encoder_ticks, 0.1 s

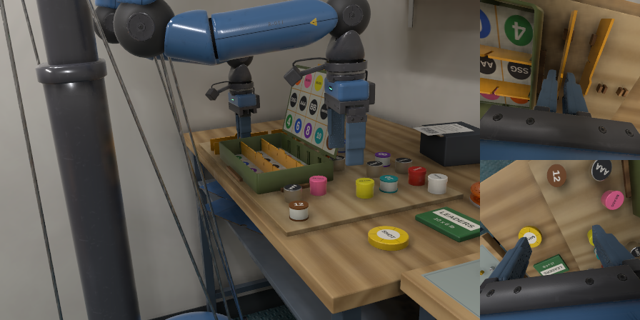R joints 15 -18 114 0 -96 -2, 315 -280 137, 0 0 -100, 22 97 0, 94. L joints -3 -22 100 0 -79 4, 284 204 47, 0 0 -100, -1 100 0, 14. Torso joints 837. Base. Camera -80 -958 376, 27 91 -31, 95 -31 -6
2220,1845,3342,2046,955,2022,94,2012,1801,3189,2049,1154,2093,14,837,0,0,2048

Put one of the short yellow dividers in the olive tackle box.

2220,1845,3342,2046,955,2022,94,2013,1803,3178,2049,1164,2092,14,837,0,0,2048
